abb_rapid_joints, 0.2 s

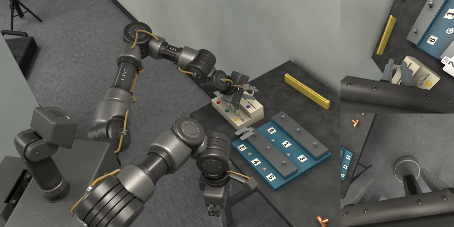R joints 141 -15 -113 79 -62 55 -172, 448 89 340, 0 0 -100, 0 -100 0, 110. L joints 27 105 -45 114 -43 -33 68, 417 710 147, 52 49 -70, -30 -66 -69, 19. Torso joints 727. Camera 683 -554 1349, -32 65 -69, 95 27 -18
T_ROB_R: MoveAbsJ [140.7,-14.6,-112.6,79.1,-61.8,54.6,-172.3], vmax, fine, tool0;
T_ROB_R: g_MoveTo 110.0;
T_ROB_L: MoveAbsJ [27.0,105.1,-44.9,113.6,-42.9,-32.8,67.8], vmax, fine, tool0;
T_ROB_L: g_MoveTo 19.0;
Set_torso [726.8];

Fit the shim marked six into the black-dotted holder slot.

T_ROB_R: MoveAbsJ [140.6,-14.6,-112.6,79.1,-61.8,54.6,-172.3], vmax, fine, tool0;
T_ROB_L: MoveAbsJ [30.7,109.1,-52.5,114.6,-36.3,-31.9,87.0], vmax, fine, tool0;
T_ROB_L: g_MoveTo 0.0;
